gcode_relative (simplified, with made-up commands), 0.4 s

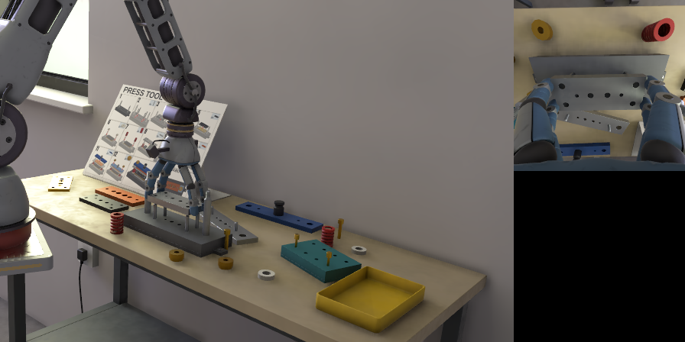R 691 87 886, -1 0 -100, -41 91 0, 126, tips 18 -72 147, 18 71 147, -18 71 147, -18 -72 147. Camera 214 -1160 1308, 46 85 -25, 89 -46 8

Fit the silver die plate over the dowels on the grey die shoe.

G91 G1 X0.6 Y0.6 Z-6.6 A-0.4 B0.7 C0.0 S112.7
M100 (thumb) 0.0 -1.1 -0.3
